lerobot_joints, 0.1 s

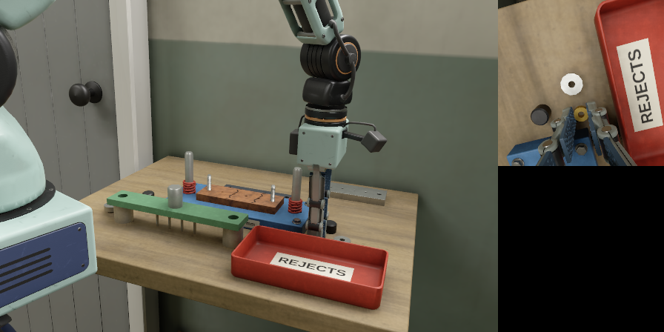R joints 25 37 5 110 -6 34 56, 464 -167 24, 0 -1 -100, -95 -32 0, 19. Torso joints 382. Base. Camera -134 -499 355, 74 59 -31, 63 -77 3
{"j1.pos": 24.8, "j2.pos": 36.6, "j3.pos": 4.9, "j4.pos": 109.8, "j5.pos": -6.0, "j6.pos": 33.5, "j7.pos": 55.6, "grip.pos": 13, "t1.pos": 382.5, "forward.pos": 0.0, "left.pos": 0.0, "turn_left.pos": 0.0}

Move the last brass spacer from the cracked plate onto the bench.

{"j1.pos": 24.8, "j2.pos": 36.9, "j3.pos": 4.9, "j4.pos": 109.8, "j5.pos": -6.1, "j6.pos": 33.3, "j7.pos": 55.7, "grip.pos": 26, "t1.pos": 382.2, "forward.pos": 0.0, "left.pos": 0.0, "turn_left.pos": 0.0}
